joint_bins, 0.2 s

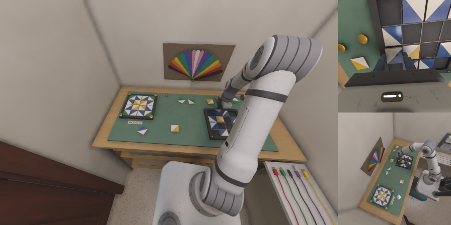R joints 12 31 110 0 39 70, 552 -107 53, 0 0 -100, -99 -13 0, 47. Torso joints 467. Base. Camera -2 162 672, 61 10 -78, 16 -99 0

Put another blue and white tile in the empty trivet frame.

128 130 128 128 125 128 85 128 128 128 128
